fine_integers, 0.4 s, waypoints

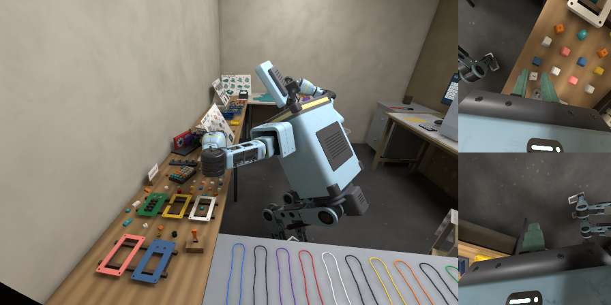R 461 -412 192, -1 0 -100, -98 22 1, 0. L 274 429 29, -38 27 -89, 57 82 0, 26. Base. Camera -435 1009 645, 66 -60 -46, -68 -74 -1
46087,-41250,19218,19566,-24457,-30,0,27449,42912,2925,-8061,-25500,-1962,2570,0,0,0

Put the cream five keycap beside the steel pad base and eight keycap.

46083,-41253,19221,19566,-24458,-29,0,30850,44505,7047,-6164,-26412,-1321,2570,13,-12,1
